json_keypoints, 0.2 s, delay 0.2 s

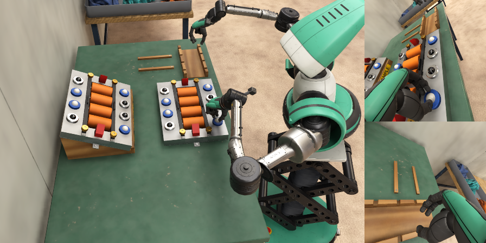R 583 -441 139, 0 0 -100, 96 -27 0, 27, tips 14 25 124, 24 68 126, 6 67 126, -10 40 65, -21 39 59. L 403 23 61, 1 0 -100, -71 71 -1, 16, tips 16 -34 122, 23 -65 125, 6 -65 124, -10 -40 65, -21 -39 59. Base. Camera 319 1083 1061, 16 -70 -70, -98 -22 0
{"right": {"points": [582.3, -440.7, 259.1, 559.9, -434.3, 139.1, 605.3, -447.3, 139.2], "thumb": [14.4, 25.4, 124.4], "index": [24.0, 67.8, 125.5], "middle": [6.3, 67.5, 125.6], "ring": [-9.6, 40.2, 65.5], "little": [-21.5, 39.3, 59.3]}, "left": {"points": [402.1, 23.2, 181.3, 390.4, 36.1, 61.2, 416.2, 10.3, 61.4], "thumb": [15.6, -33.8, 122.5], "index": [23.5, -65.3, 124.7], "middle": [6.2, -65.3, 124.1], "ring": [-9.8, -40.3, 65.4], "little": [-21.0, -39.0, 59.0]}, "base": [0.0, 0.0, 0.000]}

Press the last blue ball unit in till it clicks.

{"right": {"points": [582.4, -440.6, 259.1, 560.0, -434.3, 139.1, 605.3, -447.2, 139.2], "thumb": [14.3, 25.4, 124.4], "index": [24.2, 67.8, 125.5], "middle": [6.3, 67.4, 125.6], "ring": [-9.6, 40.2, 65.6], "little": [-21.3, 39.3, 58.7]}, "left": {"points": [402.6, 23.1, 173.8, 388.2, 38.7, 53.7, 419.4, 7.6, 54.0], "thumb": [14.8, -27.5, 124.7], "index": [23.4, -66.9, 125.5], "middle": [6.2, -67.0, 125.3], "ring": [-9.8, -40.3, 65.8], "little": [-21.2, -39.1, 59.6]}}
